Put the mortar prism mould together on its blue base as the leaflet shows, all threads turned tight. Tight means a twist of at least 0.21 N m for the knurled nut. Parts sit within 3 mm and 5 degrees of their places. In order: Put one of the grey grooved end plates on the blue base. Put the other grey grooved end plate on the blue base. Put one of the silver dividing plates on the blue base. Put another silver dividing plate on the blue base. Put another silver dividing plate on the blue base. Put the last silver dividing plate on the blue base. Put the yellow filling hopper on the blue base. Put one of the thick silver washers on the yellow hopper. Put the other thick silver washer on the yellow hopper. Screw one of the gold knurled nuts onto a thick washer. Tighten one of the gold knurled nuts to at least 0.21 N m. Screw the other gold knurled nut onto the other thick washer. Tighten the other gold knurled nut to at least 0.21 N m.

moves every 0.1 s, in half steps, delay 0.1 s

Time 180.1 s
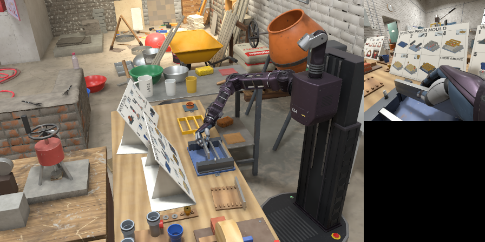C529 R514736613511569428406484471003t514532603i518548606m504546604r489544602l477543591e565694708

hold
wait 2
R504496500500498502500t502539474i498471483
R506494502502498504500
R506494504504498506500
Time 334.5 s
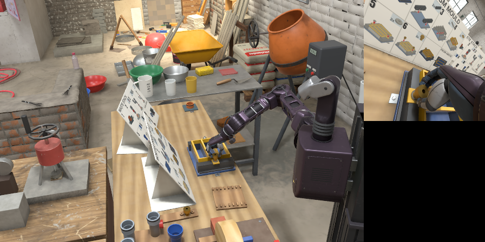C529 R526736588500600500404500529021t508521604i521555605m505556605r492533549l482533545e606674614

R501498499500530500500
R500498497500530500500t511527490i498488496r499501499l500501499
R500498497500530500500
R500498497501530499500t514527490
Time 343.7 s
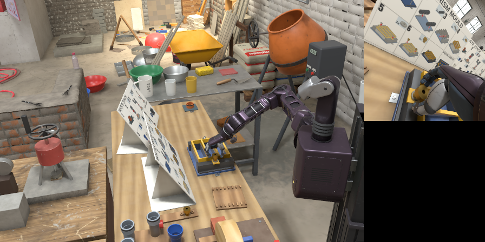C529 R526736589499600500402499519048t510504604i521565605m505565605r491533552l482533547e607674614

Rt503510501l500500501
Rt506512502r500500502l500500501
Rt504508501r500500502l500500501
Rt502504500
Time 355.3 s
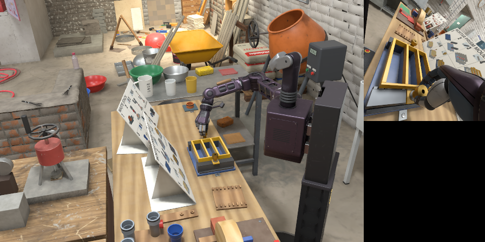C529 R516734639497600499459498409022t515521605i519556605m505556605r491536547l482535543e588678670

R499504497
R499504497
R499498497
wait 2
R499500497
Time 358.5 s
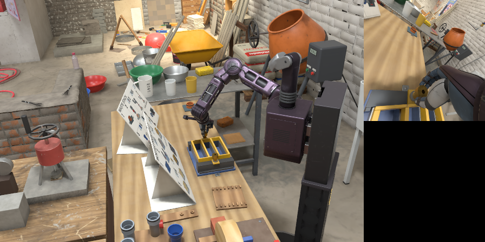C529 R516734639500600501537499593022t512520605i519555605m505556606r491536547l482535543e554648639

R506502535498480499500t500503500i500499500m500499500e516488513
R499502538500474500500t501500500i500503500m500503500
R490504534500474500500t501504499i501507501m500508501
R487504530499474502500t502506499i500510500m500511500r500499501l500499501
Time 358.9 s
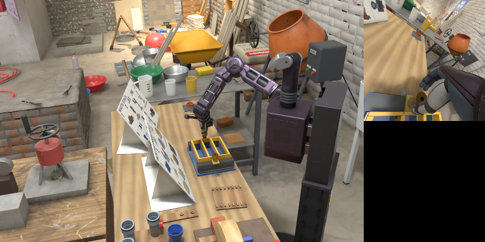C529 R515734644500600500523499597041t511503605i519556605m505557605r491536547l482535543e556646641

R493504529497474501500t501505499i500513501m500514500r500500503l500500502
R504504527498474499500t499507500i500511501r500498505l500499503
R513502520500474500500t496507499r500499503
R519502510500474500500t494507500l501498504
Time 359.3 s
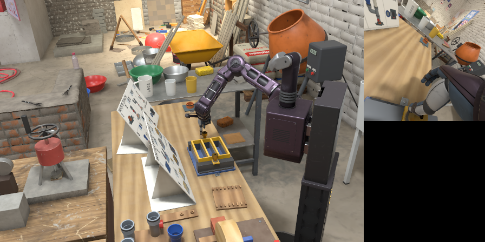C529 R514735649500600500510500600052t519505604i519569606m505570605r491535551l481534546e558646644

R523502501498472499500t491506500r500500502l501499503
R522502488498472499500t490502500l501499502e525498524
R517502478497472501500t491498500l500500502e522506524
R507502471499472502500t495496500r500500502e518514524
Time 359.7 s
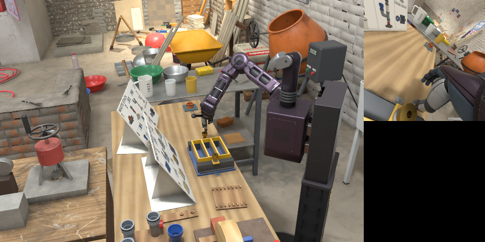C529 R518735650501600500493500600043t511515604i520570606m505571605r491534553l482533549e563644648

R497502472500474500500t498494500e510512514
R489500473500476500500t500494500e502506504
R482500476500476500500t502495500e497500498
R477498480500476500500t505495500
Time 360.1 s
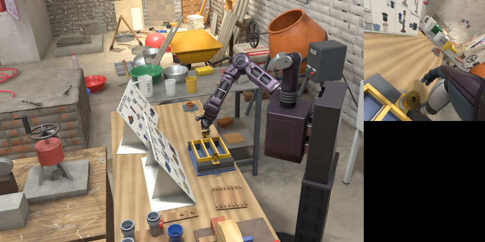C529 R517735645500600500475500597047t505510604i520570606m505571605r491534555l482533550e565646650

R474498485500476500500t508496501e500510507
R468500491499474502500t510498501e506520516
R468500498499476502500t511502501e508520517
R471500507500476500500t510506501e513522520
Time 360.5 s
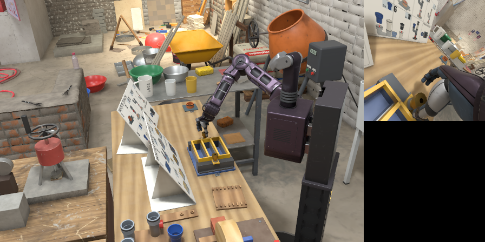C529 R512735642500600500457500590058t511500604i520570606m505571605r491534555l482533550e565649652

R476500515500478500500t507509501e518522524
R484500521500476500500t503510500e528528533
R495500523500476500500t499511500e535528535
R506500520500476500500t496508500e541528536
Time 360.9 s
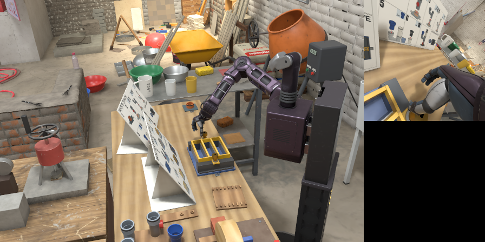C529 R508735645501600500444501583051t521506604i520570606m505571605r491534555l482533550e568652655

R513500516499476502500e547530538
R522500507499476502500t492501500e548530536
R524502497500474500500t490497500e544530531
R524502485500474500500t489493500e537530524
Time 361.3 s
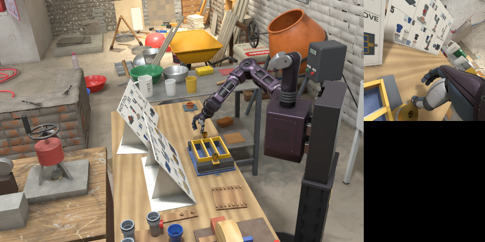C529 R510735648500600500430500572038t517520604i520570606m505571605r491534555l482533550e578659664

R521502475500474500500t492488500e530530520
R510502471500476500500t496486500
R499502468500476500500t500487500
R491500470500476500500t503491500
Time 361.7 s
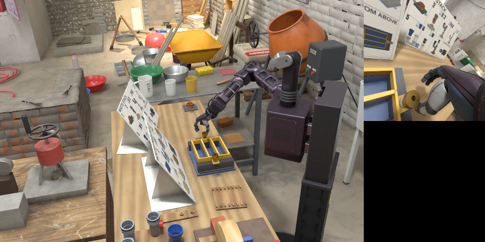C529 R513735644501600500420501561048t506509603i520570606m505571605r491534555l482533550e582662666

R487498472500476500500t506495501
R482498476500476500500t508498501
R478498478499476502500t509502501
R474500488499476502500t509505501
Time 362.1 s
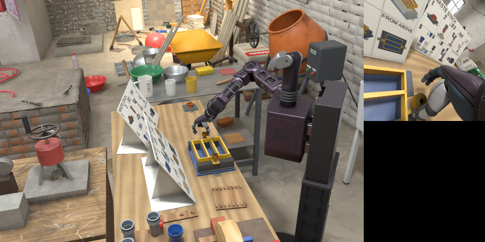C529 R511735639501600500411501546058t508500604i520570606m505571605r491534555l482533550e581662666

R473500497502476501500t507507501
R474500507502476501500t503509501
R480500513500476500500t500511501e508514506
R488500521500476500500t496512500
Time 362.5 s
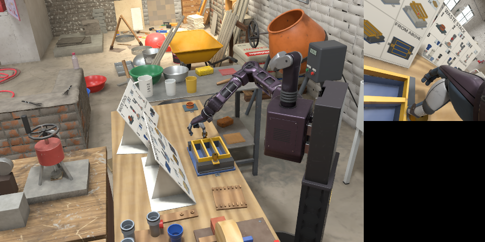C529 R506735639500600500405500530056t520501604i520570606m505571605r491534555l482533550e580663665

R499500523500476500500t494510500
R512502522500476500500
R520502513500476500500t490499500e536506514
R528502504500476500500t489494500e539516516
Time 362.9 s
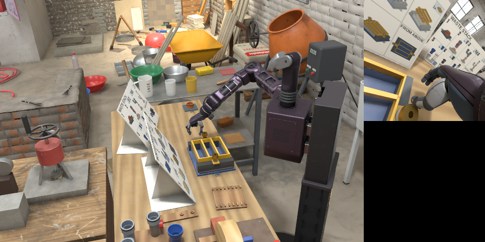C529 R505735642500600500401500514038t519519604i520570606m505571605r491534555l482533550e583664667

R530502494500476500500t490489500
R525502483500476500500t495486500
R521502475500476500500t500486500
R527502477500476500500t503490500
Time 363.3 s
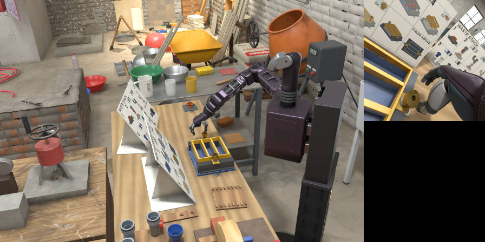C529 R510735641500600500400500498047t505511604i520570606m505571605r491534555l482533550e589665669

R538502482500478500500t506494500
R530500491499486502500t505499501
R514500497500494500500t504503501
Rt502504501
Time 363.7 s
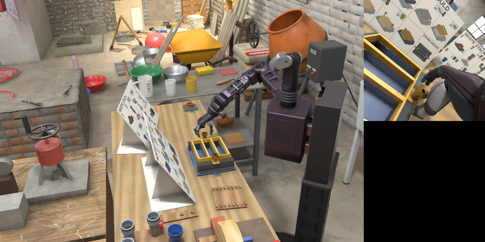C529 R516736639500600500401500485053t511504604i520570606m505571605r491534555l482533550e594666671

hold
hold
R501498498t500501500
hold
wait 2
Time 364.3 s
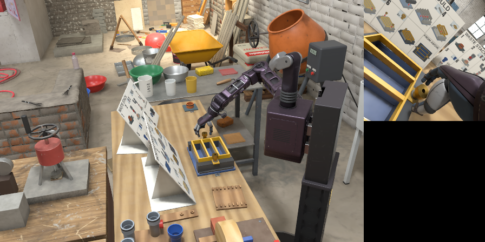C529 R516736639500600500401500485050t512508605i520570606m505571605r491534555l482533550e594665671

R482498491500494500500
R466496482500488500500
R469496475500484500500
R484498473500482500500
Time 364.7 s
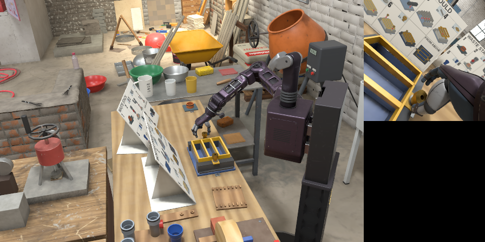C529 R512735637501600500402501480055t512503604i520570606m505571605r491534555l482533550e590665670

R486498474499482502500t502508500
R480498480500484500500t502511500
R474500488500484500500t501513500
R472500499502484501500t498513500e482512495
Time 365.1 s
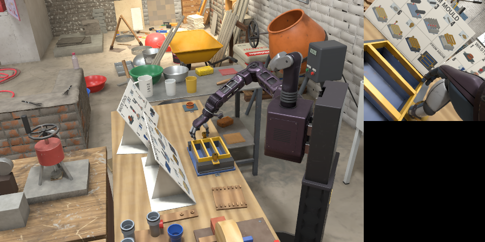C529 R509735632501600500405501469056t517502604i520570606m505571605r491534555l482533550e585664668

R476500511502482501500t494512500e494520501
R485500519500482500500t492508500
R497502522500482500500t491502500
R509502523500482500500t493497500
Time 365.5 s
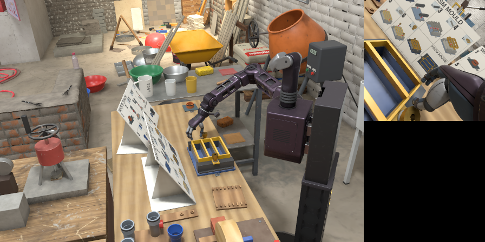C529 R505735634500600500409501458041t514517604i520570606m505571605r491534555l482533550e583666667

R518500517500482500500t496495500
R525500509499484502500t498493500
R527500499499484502500t500491500
R527500489500484500500t502492500
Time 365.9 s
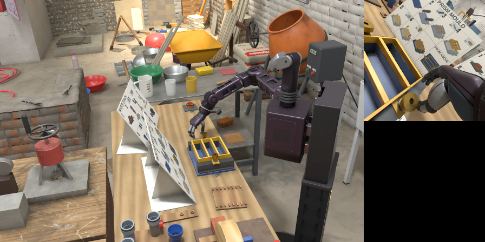C529 R508735638500600500415500447043t507515604i520570606m505571605r491534555l482533550e586670669

R524500482501484498500t505491501
R520500477501484498500t508493501
R516498472500484500500t510497501
R511498469500484500500t511501501
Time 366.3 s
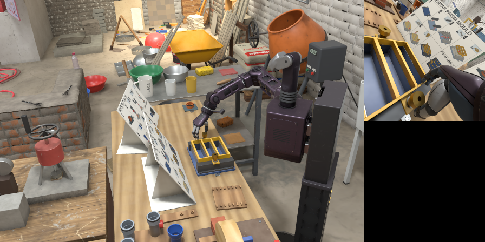C529 R512736635500600501422500438056t506502604i520570606m505571605r491534555l482533550e589671670

R501498469500484500500t510505501
R491500470500484500500t507508501
R481500478500484500500t502509500
R477500487500484500500t498509500
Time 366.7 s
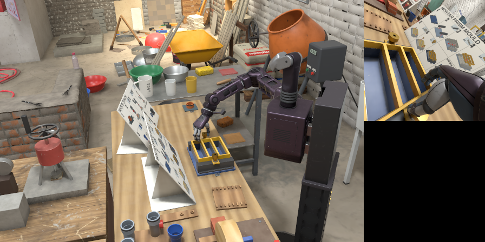C529 R512736630500600500429500429055t519503605i520570606m505571605r491534555l482533550e587672669

R475500498500484500500t496508500e477508492
R478500507500482500500t494506500e477510492
R486500517500482500500t492502500e484512495
R495502523500482500500t490498500e498512499
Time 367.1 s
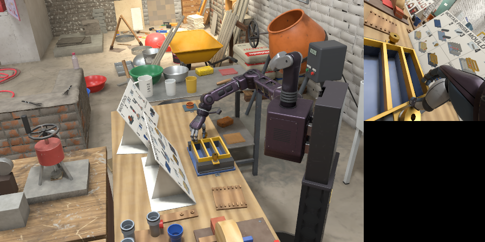C529 R508735630500600500439500421041t520516604i520570606m505571605r491534555l482533550e581674667

R507502526500484500500t489494500
R516502523500482500500t490489500
R524502514500482500500t494486500
R528502504500484500500t499486500
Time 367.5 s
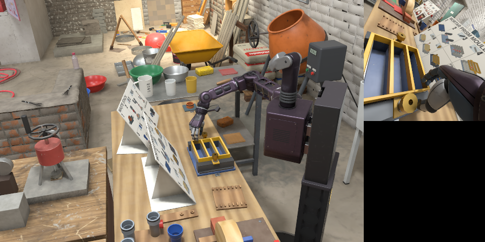C529 R510736634500600500449500414045t506512604i520570606m505571605r491534555l482533550e582676668

R529500495500484500500t503490500
R527500489500484500500t506494501
R523498484500484500500t507498501
R519498479500484500500t507502501
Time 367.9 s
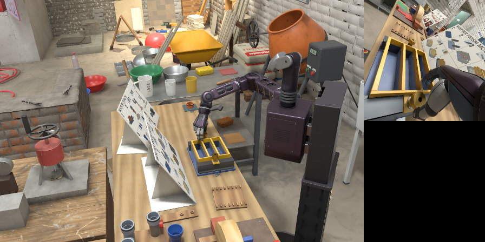C529 R514736634499600500458500409057t507500604i520570606m505571605r491534555l482533550e585677669

R512498474501484498500t507506501
R504500472501484498500t506508501
R493498471500484500500t504510500
R485498476500484500500t500512500
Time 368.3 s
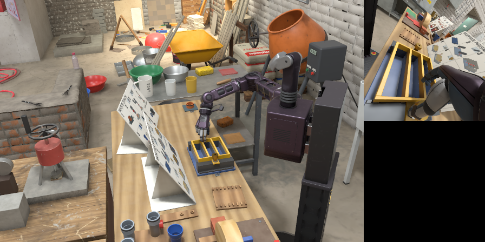C529 R517736629500600500470500405058t518499604i520570606m505571605r491534555l482533550e583678668

R477498485500484500500t497513500
R473500494500482500500t494512500e465500484
R474500507501482503500t492509500
R478502519502482501500t489504501
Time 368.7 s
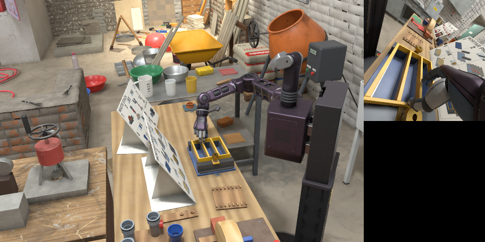C529 R514735627500600500479500402044t525513604i520570606m505571605r491534555l482533550e578678666

R481502536500482500500t487498501e481502490
R486504551500482500500t485492501e482498491
R511506553500482500500t485485501
R538506544500484500500t490483500
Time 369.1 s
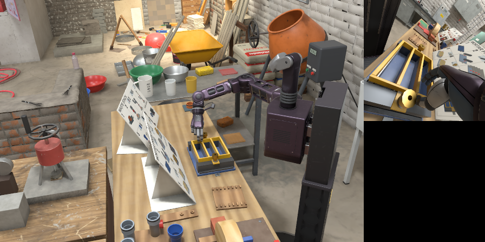C529 R511736635500600500493500400043t509515604i520570606m505571605r491534555l482533550e574678664

R536500521t500492500
R517498504502496501500t506497500
Rt507500501
hold
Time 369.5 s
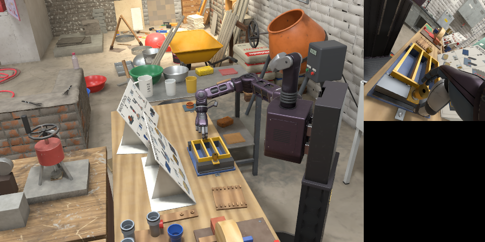C529 R516736638500600500497500400050t511507604i520570606m505571605r491534555l482533550e578678666

hold
hold
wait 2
R502498497t500504500i500496500m500495500
hold
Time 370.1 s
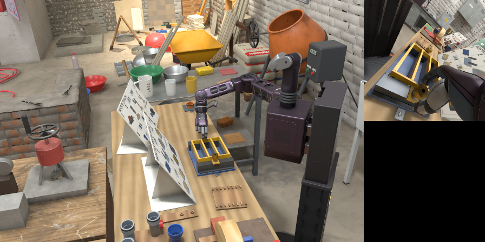C529 R516736638500600500497500400049t512508605i520570606m505571605r491534555l482533550e578678666

Rt500504500m500495500
Rt500504500i500495500m500495500
R501498498t500504500i500494500m500495500
Rt500504500i500494500m500495500
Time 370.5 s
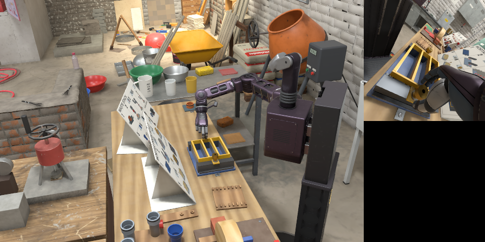C529 R516736638500600500497500400038t512513605i520564606m505564605r491534555l482533550e578678666

Rt500505500i500493500m500495500
Rt500505500i500493500m500495500
Rt500505500i500493500m500495500
Rt500506500i500498500m500495500
